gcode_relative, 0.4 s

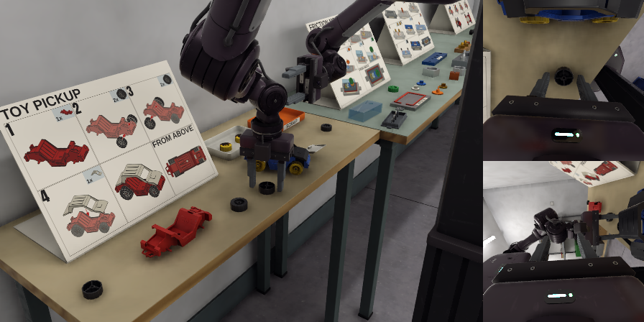R 375 -209 205, -1 100 0, -1 0 -100, 54. L 341 -77 21, 0 1 -100, -94 -34 0, 54. Base. Camera -191 672 536, 56 -70 -45, -78 -62 -2

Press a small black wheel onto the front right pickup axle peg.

T2 G91 G1 X0.2 Y0.1 Z-0.6 A0.0 B0.0 C0.0 S20.2
